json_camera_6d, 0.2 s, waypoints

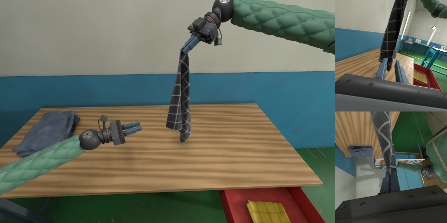R 65 -235 543, -70 71 9, 51 58 -63, 2. L -140 72 674, 92 -24 33, 40 59 -70, 22. Base. Head 0 40. Camera 1604, 0 -76 -65
{"right": {"position": [0.065, -0.235, 0.543], "rotation": [0.502, 0.396, 0.769, 0.512, 0.581, -0.633], "gripper": 0.002}, "left": {"position": [-0.140, 0.072, 0.674], "rotation": [0.029, -0.769, -0.639, 0.401, 0.595, -0.697], "gripper": 0.022}, "base": [0.000, 0.000, 0.000], "head": [-0.001, 0.701]}

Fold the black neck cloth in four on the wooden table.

{"right": {"position": [0.067, -0.233, 0.545], "rotation": [0.496, 0.517, 0.698, 0.368, 0.603, -0.708], "gripper": 0.000}, "left": {"position": [-0.141, 0.072, 0.675], "rotation": [0.029, -0.768, -0.639, 0.401, 0.595, -0.697], "gripper": 0.022}, "base": [0.000, 0.000, 0.001], "head": [-0.001, 0.708]}
